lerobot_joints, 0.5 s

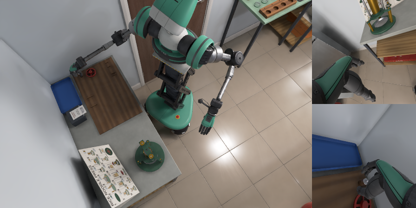R joints 20 41 -2 64 9 -65 56, 479 -615 117, -1 -1 -100, 42 -91 0, 42, tips 15 18 124, 24 75 125, 6 75 125, -10 40 66, -22 39 59. L joints -57 26 36 127 44 -46 1, 227 438 122, -2 0 -100, -98 -18 2, 96, tips 15 12 123, 21 -101 126, 4 -106 126, -13 -107 122, -28 -104 102. Torso joints 438. Base. Camera 746 511 1609, -27 -28 -92, -61 79 -5
{"right_j1.pos": 19.8, "right_j2.pos": 41.4, "right_j3.pos": -1.6, "right_j4.pos": 63.5, "right_j5.pos": 8.8, "right_j6.pos": -65.4, "right_j7.pos": 55.9, "right_grip.pos": 44, "right_thumb_x.pos": 15.3, "right_thumb_y.pos": 18.4, "right_thumb_z.pos": 124.0, "right_index_x.pos": 23.5, "right_index_y.pos": 75.3, "right_index_z.pos": 125.1, "right_middle_x.pos": 6.4, "right_middle_y.pos": 75.4, "right_middle_z.pos": 125.2, "right_ring_x.pos": -10.0, "right_ring_y.pos": 40.5, "right_ring_z.pos": 65.8, "right_little_x.pos": -21.6, "right_little_y.pos": 39.4, "right_little_z.pos": 59.4, "left_j1.pos": -56.7, "left_j2.pos": 25.5, "left_j3.pos": 36.1, "left_j4.pos": 126.5, "left_j5.pos": 43.5, "left_j6.pos": -46.0, "left_j7.pos": 0.5, "left_grip.pos": 100, "left_thumb_x.pos": 15.0, "left_thumb_y.pos": 11.9, "left_thumb_z.pos": 123.1, "left_index_x.pos": 21.2, "left_index_y.pos": -101.1, "left_index_z.pos": 125.7, "left_middle_x.pos": 3.6, "left_middle_y.pos": -106.0, "left_middle_z.pos": 125.7, "left_ring_x.pos": -12.6, "left_ring_y.pos": -107.2, "left_ring_z.pos": 121.9, "left_little_x.pos": -27.9, "left_little_y.pos": -104.1, "left_little_z.pos": 102.4, "t1.pos": 438.2, "forward.pos": 0.0, "left.pos": 0.0, "turn_left.pos": 0.0}

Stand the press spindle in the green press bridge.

{"right_j1.pos": 19.5, "right_j2.pos": 41.4, "right_j3.pos": -1.7, "right_j4.pos": 64.3, "right_j5.pos": 8.5, "right_j6.pos": -65.9, "right_j7.pos": 56.3, "right_grip.pos": 44, "right_thumb_x.pos": 15.4, "right_thumb_y.pos": 18.2, "right_thumb_z.pos": 124.0, "right_index_x.pos": 23.5, "right_index_y.pos": 75.4, "right_index_z.pos": 125.1, "right_middle_x.pos": 6.3, "right_middle_y.pos": 75.4, "right_middle_z.pos": 125.2, "right_ring_x.pos": -10.1, "right_ring_y.pos": 40.5, "right_ring_z.pos": 65.9, "right_little_x.pos": -21.4, "right_little_y.pos": 39.4, "right_little_z.pos": 59.4, "left_j1.pos": -56.6, "left_j2.pos": 25.8, "left_j3.pos": 36.2, "left_j4.pos": 125.9, "left_j5.pos": 44.2, "left_j6.pos": -45.7, "left_j7.pos": 0.1, "left_grip.pos": 100, "left_thumb_x.pos": 15.0, "left_thumb_y.pos": 12.0, "left_thumb_z.pos": 123.5, "left_index_x.pos": 21.3, "left_index_y.pos": -104.9, "left_index_z.pos": 124.7, "left_middle_x.pos": 3.7, "left_middle_y.pos": -106.2, "left_middle_z.pos": 125.7, "left_ring_x.pos": -12.6, "left_ring_y.pos": -107.2, "left_ring_z.pos": 121.9, "left_little_x.pos": -27.8, "left_little_y.pos": -104.4, "left_little_z.pos": 102.5, "t1.pos": 438.2, "forward.pos": 0.2, "left.pos": -31.8, "turn_left.pos": -2.6}
